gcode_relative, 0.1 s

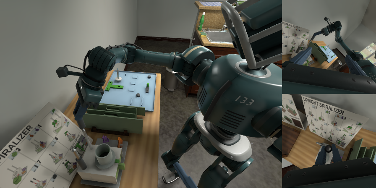R 577 -188 338, 54 1 -84, 1 -100 0, 20. L 483 135 423, -7 -99 -10, -91 2 42, 110. Base. Camera 537 190 715, -35 -66 -66, -89 46 1

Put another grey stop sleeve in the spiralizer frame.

T1 G91 G1 X0.8 Y-0.6 Z-1.1 A0.0 B0.0 C0.0 S0.3
